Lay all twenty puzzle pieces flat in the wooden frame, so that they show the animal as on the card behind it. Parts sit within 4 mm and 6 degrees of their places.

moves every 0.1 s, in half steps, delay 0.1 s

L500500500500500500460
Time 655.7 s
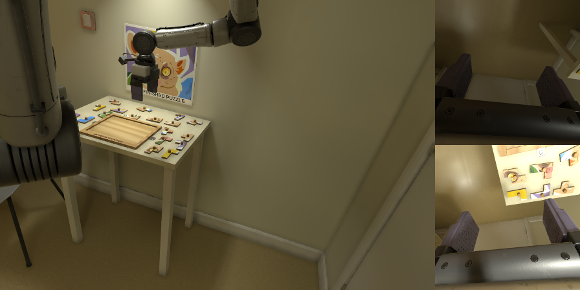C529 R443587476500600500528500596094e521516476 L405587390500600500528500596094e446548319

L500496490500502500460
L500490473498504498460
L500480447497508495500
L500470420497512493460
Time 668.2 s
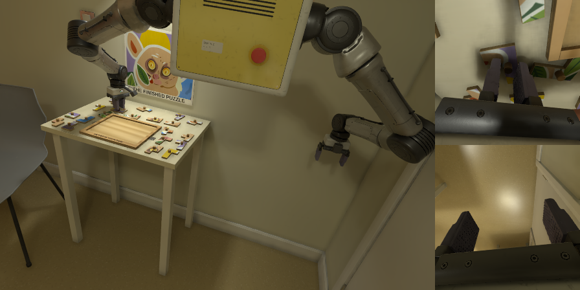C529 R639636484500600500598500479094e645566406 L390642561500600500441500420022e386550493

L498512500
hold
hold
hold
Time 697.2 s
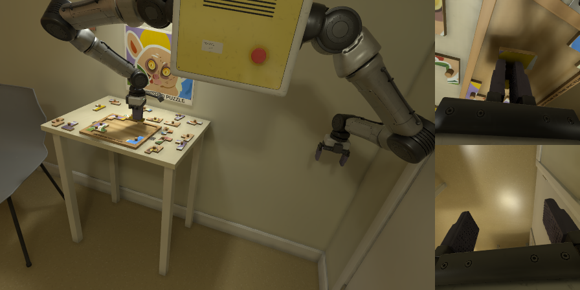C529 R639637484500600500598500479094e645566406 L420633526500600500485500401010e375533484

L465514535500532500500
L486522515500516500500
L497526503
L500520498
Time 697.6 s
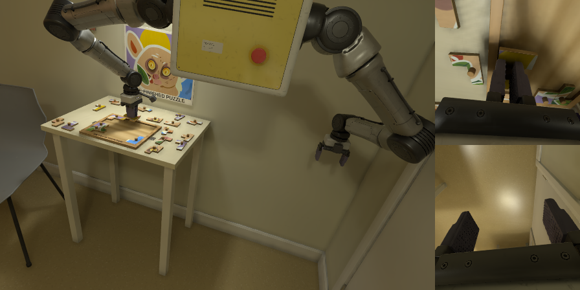C529 R639637484500600500598500479094e645566406 L415637531501600500470500404010e376536485

L500510498
hold
hold
L500500500
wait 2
L500506500
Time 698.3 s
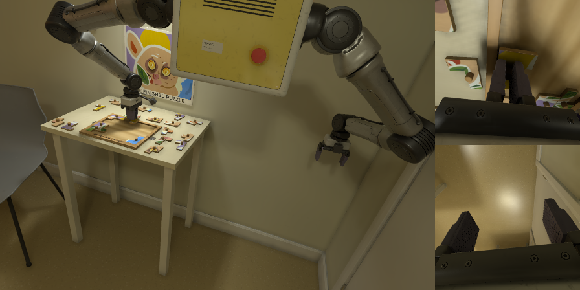C529 R639637484500600500598500479094e645566406 L415638531500600500471500404010e376536485

L500512502
L500514500
L500514500
L499510504
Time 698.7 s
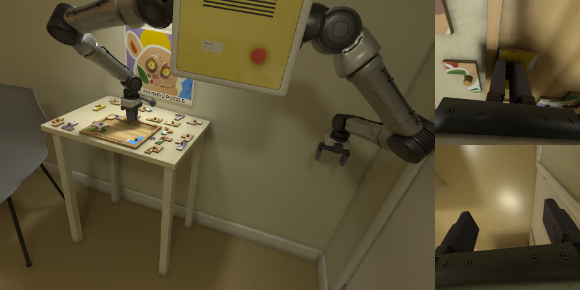C529 R639637484500600500598500479094e645566406 L415641531500600500471500404010e377538486

L499506506
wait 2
L500500502500500500510
L500500502500500500507
hold
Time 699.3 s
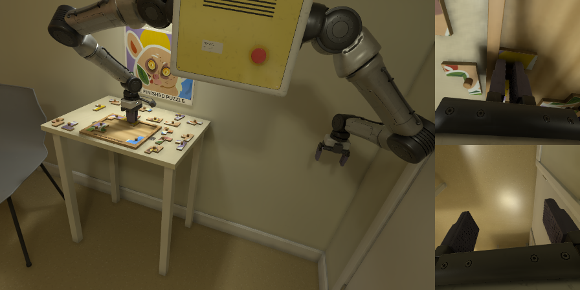C529 R639637484500600500598500479094e645566406 L415642532500600500470500405010e377539486

hold
hold
hold
L500498498
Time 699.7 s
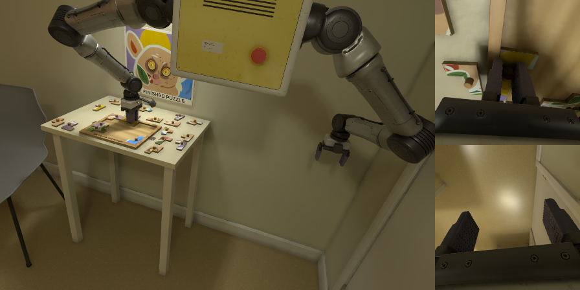C529 R639637484500600500598500479094e645567406 L415642532500600500470500404017e377539486

L500484500
L502468502500498500505
L516460512500490500500
L536464523500478502500
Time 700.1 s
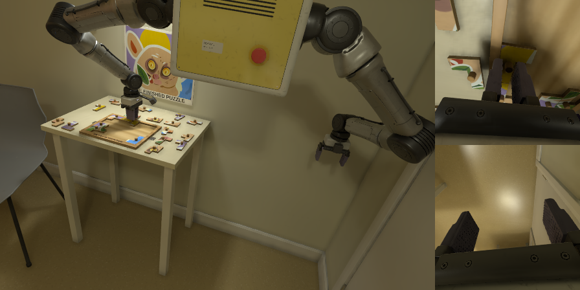C529 R639637484500600500598500479094e645566406 L416636533500600500474500404017e376536486

L567478540500462500500
L590490556500448500500e539542546
L599496562500442500500
L598498564500440500500
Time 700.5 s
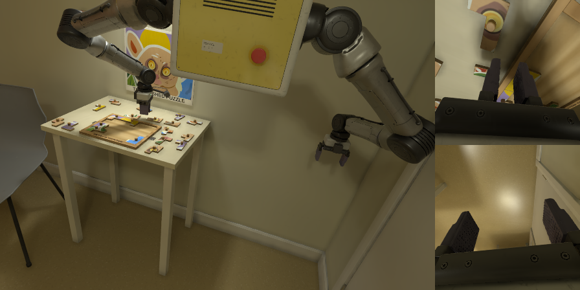C529 R639637484500600500598500479094e645567406 L434633544500600500509500400022e384544494

L599500562500440500500
L599502562500440500500
L599504562500442500500
L593510558500444500500
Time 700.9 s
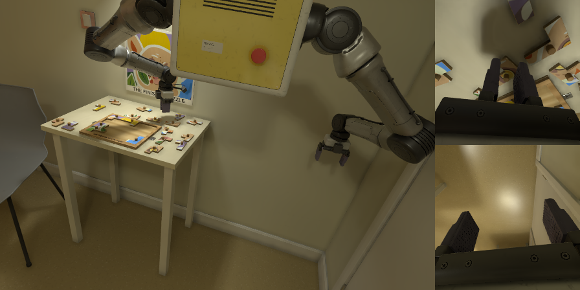C529 R639637484500600500598500479094e645567406 L455633557500600500551500414022e400556506

L570516545500458500500
L540522523500476500500
L514514509502490500500
hold
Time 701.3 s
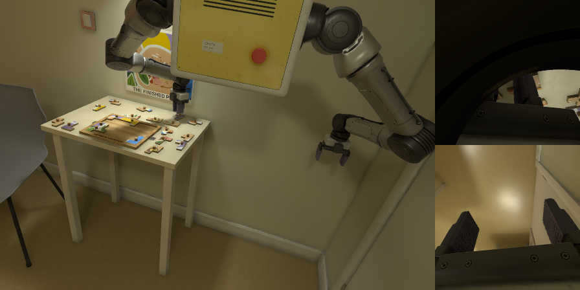C529 R639637484500600500598500479094e645567406 L465637564500600500569500428022e411562510

hold
L500500500500500500500
L500504500
L502518502
L503530505
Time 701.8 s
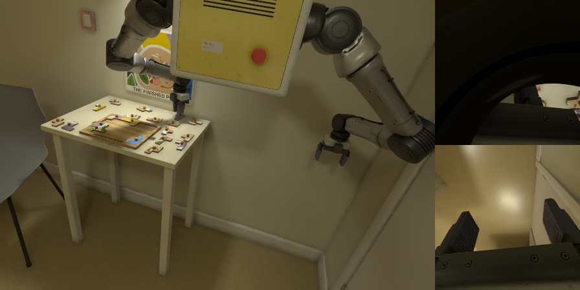C529 R639637484500600500598500479094e645567406 L465637564500600500569500428022e411563510

L505530503
L502522500500500500478
L498512500
hold
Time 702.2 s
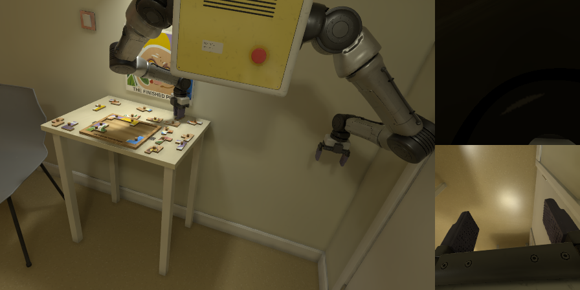C529 R639637484500600500598500479094e645567406 L466643565500600500569500428022e414565510

hold
hold
hold
L500498500
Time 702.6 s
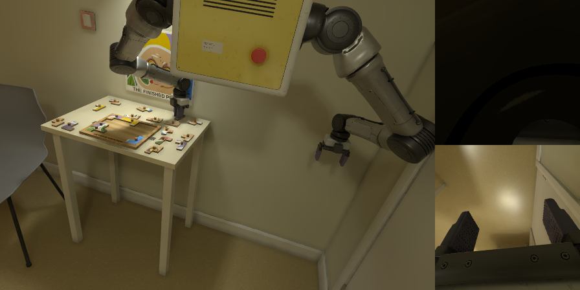C529 R639637484500600500598500479094e645567406 L466643565500600500569500428010e414565510

L500484500
L500468500500498500500
L492456492500488500500
L482452481500474500500e461476491
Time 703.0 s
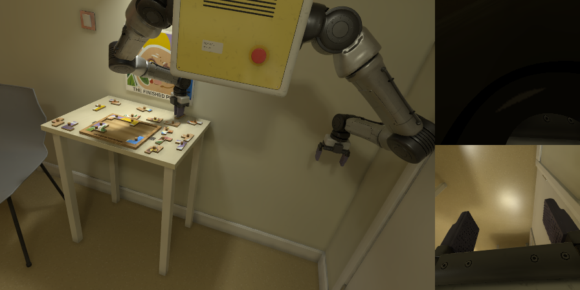C529 R639637484500600500598500479094e645567406 L466638564500600500570500429010e411563510

L467466464500456500500
L458484451500440500500
L453496444498434500500
L453500446498432500500
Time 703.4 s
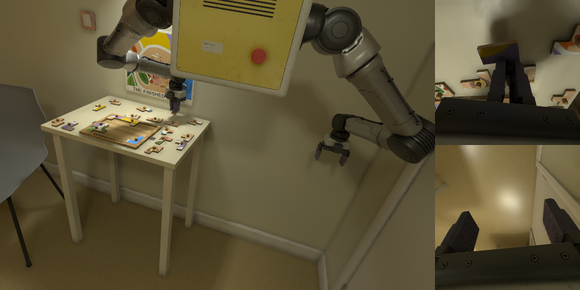C529 R639637484500600500598500479094e645567406 L458632556500600500591500459010e400560503

L452500448500432500500
L452500448500432500500
L453500446500432500500
L453500446500432500500
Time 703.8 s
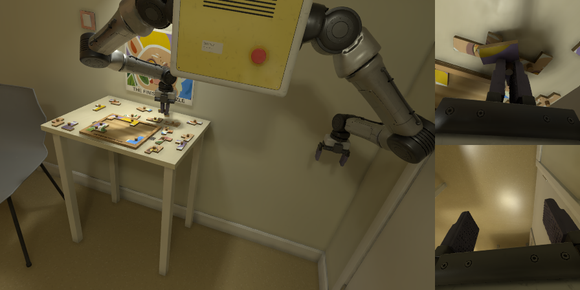C529 R639637484500600500598500479094e645567406 L448632544500600500600500509010e390557492

L453500446500432500500
L452502448500432500500e461466462
L454504448500432500500
L456506449500434500500
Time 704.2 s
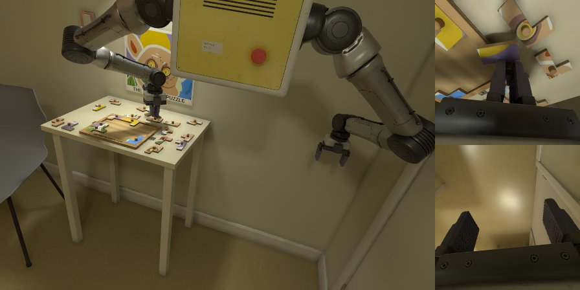C529 R639637484500600500598500479094e645566406 L438632533500600500582500557010e381550483

L468510462498452500500
L481514477498472500500
L492520492500488500500
L498524498
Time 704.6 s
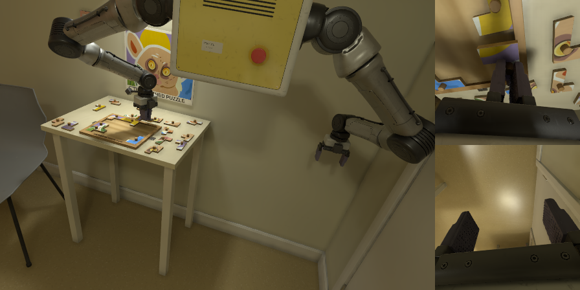C529 R639637484500600500598500479094e645567406 L431635526500600500560500580010e378548479

L502520500
L500510500
hold
hold
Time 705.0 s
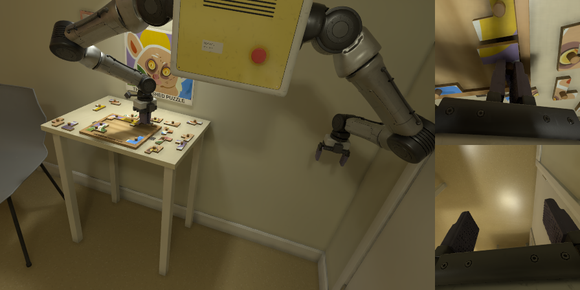C529 R639637484500600500598500479094e645566406 L432638525500600500560500580010e379550479

L500500500
hold
L500502500500498500500
L502506500
L502510500
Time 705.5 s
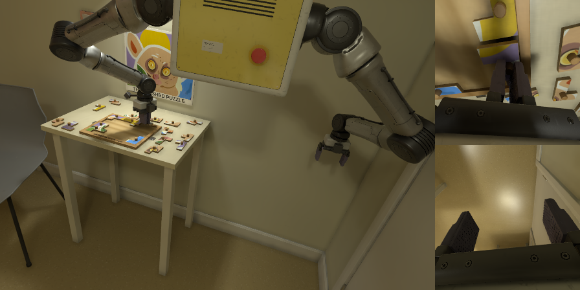C529 R639637484500600500598500479094e645566406 L432639526500600500560500580010e380550479

L502514498
L500514500
L498510502
L497506505
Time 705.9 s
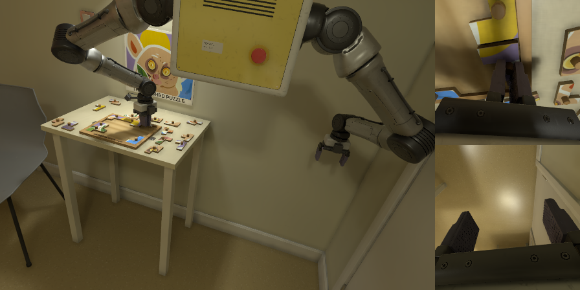C529 R639637484500600500598500479094e645566406 L432641526500600500560500580010e380552479

hold
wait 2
L500500502500500500510
L500500502500500500507
hold
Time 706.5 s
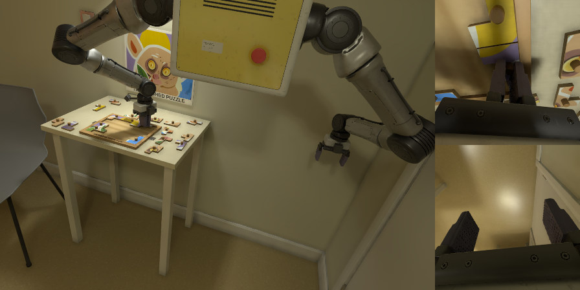C529 R639637484500600500598500479094e645566406 L431642526500600499560501580010e381552479

hold
hold
hold
L500490498
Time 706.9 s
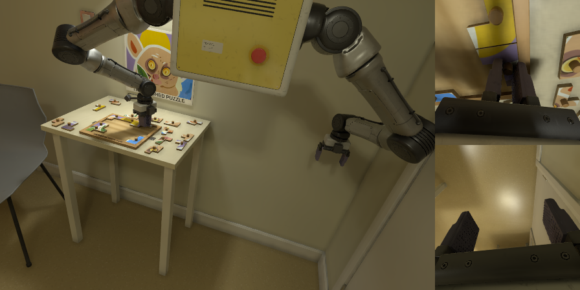C529 R639637484500600500598500479094e645567406 L431642526500600500560500580017e381552479

L500474500
L498464510500506500505
L494462525500518500500
L488470551500534500500
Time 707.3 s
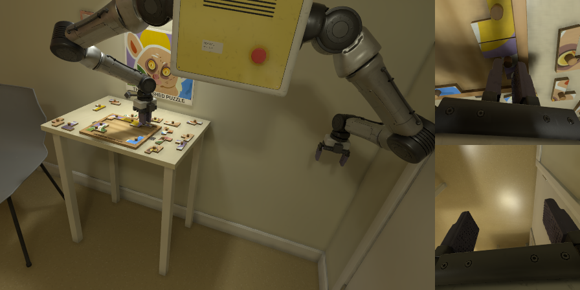C529 R639637484500600500598500479094e645566406 L431636528500600500563500578019e379548480

L481482576500552500500
L477492591500564500500
L476498597500568500500
L476500597500570500500
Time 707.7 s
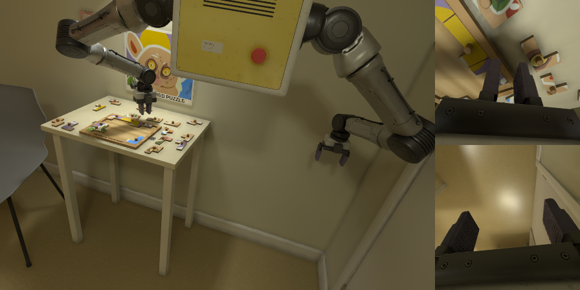C529 R639637484500600500598500479094e645567406 L427633544500600500588500547022e383550488

L476500595500570500500
L476502595500568500500
L476506597502568500500
L481514582502558500500
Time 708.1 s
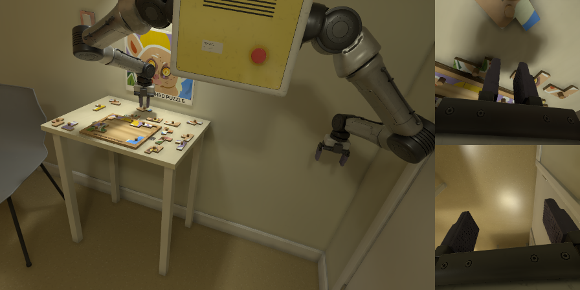C529 R639637484500600500598500479094e645567406 L421633565500600499600500497022e392554499

L488520553502538500500
L492520525500520500500
L496510507
L500502502502502502500
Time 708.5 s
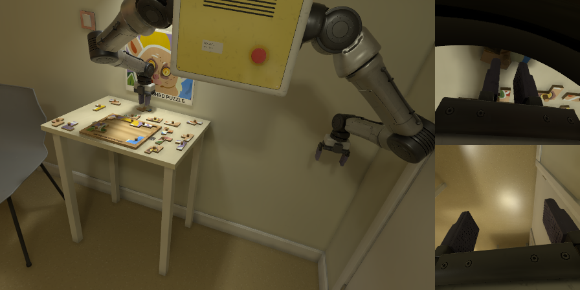C529 R639637484500600500598500479094e645567406 L419637576501600499596499472022e399556504

hold
L500502500500500500500
hold
hold
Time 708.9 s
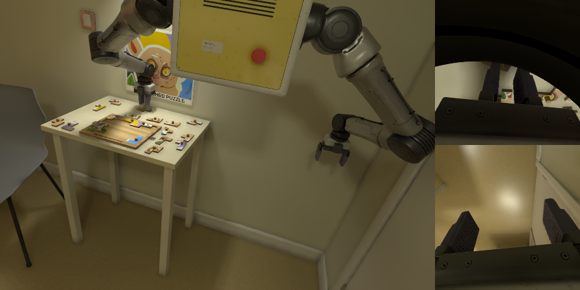C529 R639637484500600500598500479094e645567406 L419637576500600500596500472022e399557504

L498516498
L498530498
L500532498
L500522500
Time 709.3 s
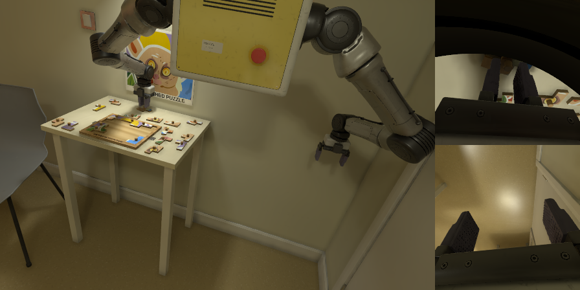C529 R639637484500600500598500479094e645567406 L419641575500600500596500472022e401559505

L500512500
hold
hold
L500498500500500500478
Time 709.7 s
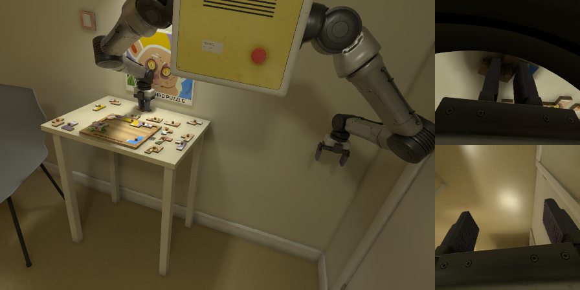C529 R639637484500600500598500479094e645566406 L419643575500600500596500472022e402560505

hold
hold
hold
hold
hold
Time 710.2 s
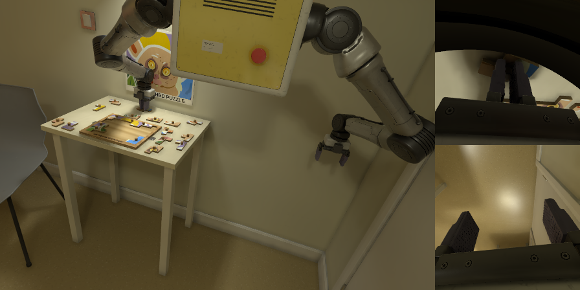C529 R639637484500600500598500479094e645566406 L419643575500600500596500472010e402560505

L500498502
L500484502
L500470498
L500456482500498500500e462470485
L501452461500496500500
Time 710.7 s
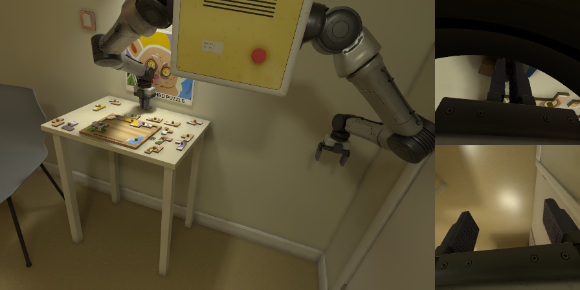C529 R639637484500600500598500479094e645567406 L419638575500600500596500472010e397556503

L499466434500494500500
L500484410498492500500
L501496396498492498500
L501500396500492498500
